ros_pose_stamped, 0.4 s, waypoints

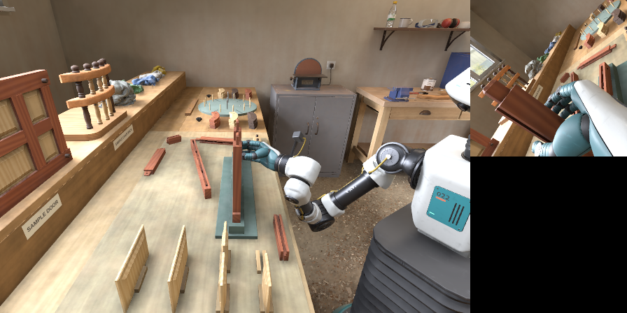R 459 -478 232, 84 -55 -2, -55 -84 2, 49, tips 15 15 124, 22 80 125, 4 80 125, -13 80 122, -28 80 109. Base. Camera 886 177 598, -48 -76 -44, -85 53 1
pose: {position: {x: 0.4587, y: -0.4785, z: 0.2319}, orientation: {x: 0.686, y: -0.198, z: 0.669, w: 0.205}}
gripper: {position: 0.0493}
thumb: {thumb_x: 0.0150, thumb_y: 0.0153, thumb_z: 0.1245}
index: {index_x: 0.0216, index_y: 0.0796, index_z: 0.1250}
middle: {middle_x: 0.0042, middle_y: 0.0796, middle_z: 0.1250}
ring: {ring_x: -0.0126, ring_y: 0.0797, ring_z: 0.1218}
little: {little_x: -0.0278, little_y: 0.0797, little_z: 0.1092}
base: {forward: 0.0000, left: 0.0000, turn_left: 0.000}

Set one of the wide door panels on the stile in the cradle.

pose: {position: {x: 0.4402, y: -0.4656, z: 0.2342}, orientation: {x: 0.685, y: -0.196, z: 0.671, w: 0.204}}
gripper: {position: 0.0485}
thumb: {thumb_x: 0.0149, thumb_y: 0.0172, thumb_z: 0.1243}
index: {index_x: 0.0211, index_y: 0.0769, index_z: 0.1250}
middle: {middle_x: 0.0042, middle_y: 0.0768, middle_z: 0.1250}
ring: {ring_x: -0.0126, ring_y: 0.0772, ring_z: 0.1218}
little: {little_x: -0.0275, little_y: 0.0790, little_z: 0.1091}
